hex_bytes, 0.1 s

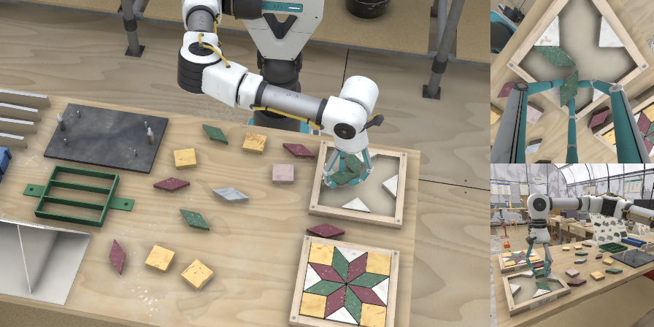R 237 1394 1029, 0 100 0, 7 0 -100, 37, tips 0 -27 200, 16 10 200, -25 14 200. Base. Camera 1446, 0 79 61, 100 1 0

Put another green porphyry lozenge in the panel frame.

7FE80C8198008017DBDE8800800800800800800800800800800800800
